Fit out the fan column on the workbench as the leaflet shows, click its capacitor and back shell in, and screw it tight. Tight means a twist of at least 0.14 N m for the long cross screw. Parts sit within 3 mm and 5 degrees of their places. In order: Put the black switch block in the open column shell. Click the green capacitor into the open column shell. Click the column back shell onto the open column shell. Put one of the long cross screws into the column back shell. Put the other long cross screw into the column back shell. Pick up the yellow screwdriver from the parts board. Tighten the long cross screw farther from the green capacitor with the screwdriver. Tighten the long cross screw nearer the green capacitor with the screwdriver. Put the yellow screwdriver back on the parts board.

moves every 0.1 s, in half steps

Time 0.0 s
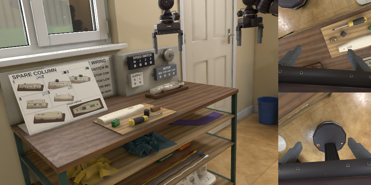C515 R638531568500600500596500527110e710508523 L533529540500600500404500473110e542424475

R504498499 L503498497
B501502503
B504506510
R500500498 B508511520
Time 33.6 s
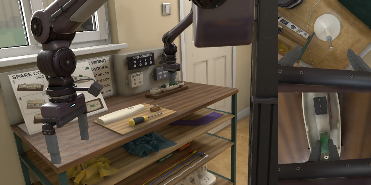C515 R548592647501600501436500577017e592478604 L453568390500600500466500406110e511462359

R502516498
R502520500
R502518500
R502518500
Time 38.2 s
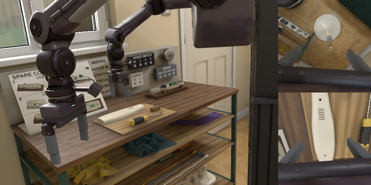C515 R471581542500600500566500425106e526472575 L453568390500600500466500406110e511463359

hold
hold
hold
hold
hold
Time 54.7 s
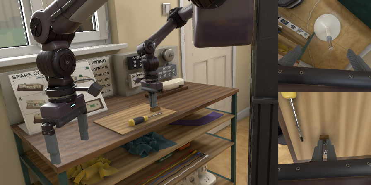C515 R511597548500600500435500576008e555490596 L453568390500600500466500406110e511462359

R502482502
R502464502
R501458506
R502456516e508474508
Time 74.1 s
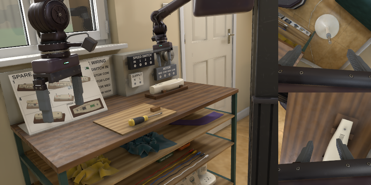C515 R533556617505596472411517542055e588454604 L453543390500600500466500406110e511437359

R441472398469466507500
R443470398469468509500
R445468398472468510500e444490498
R445466398472470510500e441482493
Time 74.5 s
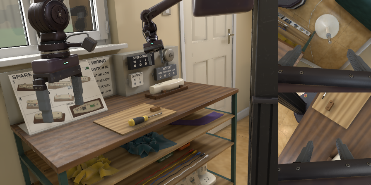C515 R520550595509588453402517514055e578454604 L453543390500600500466500406110e511437359

R445462401474474512500e445482494
R447460401476478511500e453486492
R448460403478480511500
R450458403479482509500
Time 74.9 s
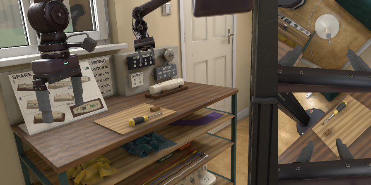C515 R507541573511579440401510494055e568451602 L453543390500600500466500406110e511438359

R450456405482486510500
R453458410486488509500
R460462421487490507500
R471470441489492506500
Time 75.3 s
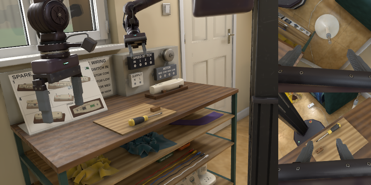C515 R497533554513573433401503484055e560452600 L453543390500600500466500406110e511438359

R481478461491494506500
R494488481
hold
hold
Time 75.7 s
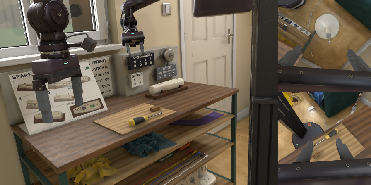C515 R495531550513571431402500482055e558452599 L453543390500600500466500406110e511438359

hold
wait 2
R502498502
R503500503
hold
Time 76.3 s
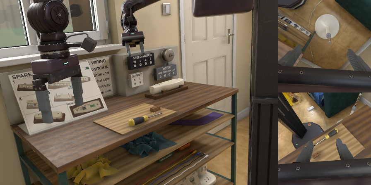C515 R495531550513571431402500482055e558452599 L453543390500600500466500406110e511438359

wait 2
R502498500
L505500497
L511506494502498500500
L516512488504496499500e503508497
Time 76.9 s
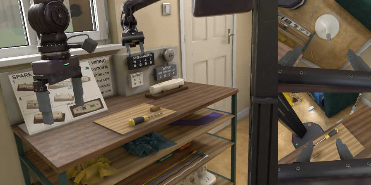C515 R495531550513571431402500482055e558452599 L454544389501600501467501406110e512439359

L519518485506496499500e509510494
L526524486505494497500
L531532491507494496500
L536540496511496495500
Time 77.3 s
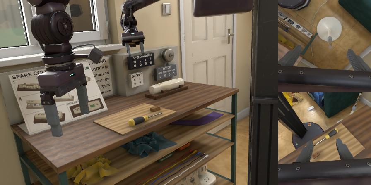C515 R495531550513571431402500482055e558452599 L458550387503600506471506405110e515444356

L542550505513496495500
L549558518515496495500
L555564535517500492500e525572494
Re493494497 L556568557521504491500e523590501
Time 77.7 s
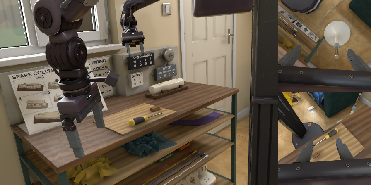C515 R495531550513571431402500482055e558452599 L467564391508598518473519406110e520456354

L555570582523508491500e515588511
L556572604525512490500e503594524
L555570629527518492500e493596534
L554558650527524494500e484592547
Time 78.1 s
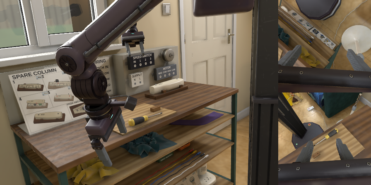C515 R495531550513571431402500482055e558451599 L479580413518592535466539414110e521475359

L555548666526530496500e474588559
L557534676526536498500e463580572
L558522680527542500500e455572582
L559508682525546503500e447560594
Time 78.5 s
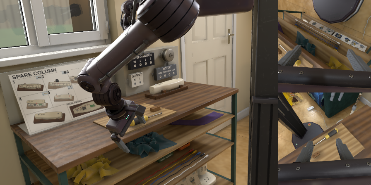C515 R495531550513571431402500482055e558451599 L492589452531583546446556436110e514493374

L561496673522550507500e442546601
L562488658519556512500e440530608
L560484642518558517500e437516612
L553480621515560519500e439500614
